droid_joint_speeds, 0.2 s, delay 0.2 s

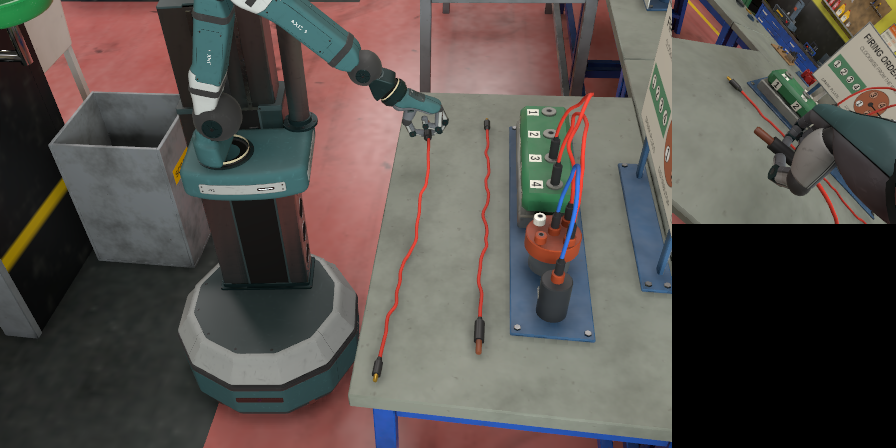R joints -87 5 128 2 -2, 76 492 86, 3 14 -99, 3 99 14, 4, tips 18 32 107, 18 57 110, 7 44 63. Torso joints 472. Base. Camera 1417 420 1029, -74 -9 -67, -5 100 -8

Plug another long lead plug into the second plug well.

[0.00, 0.20, -0.34, -0.23, -0.63, 1.00, 0.000, 0.000, 0.000, 0.000, 0.000, 0.000, 0.000, 0.000, 0.000, 0.000, 0.000, 0.000, 0.00]
